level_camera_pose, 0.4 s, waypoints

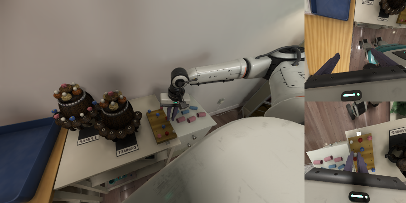R 101 473 340, 0 100 0, -100 0 3, 14. L -333 88 -140, 0 100 0, 83 0 56, 128. Base. Head -34 45. Camera 600, 0 71 71, 100 0 0
R525618335500600500400500503014 L417522215500600500583500556128 B500500500 E500500

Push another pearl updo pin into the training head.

R497595321500600499400501503000
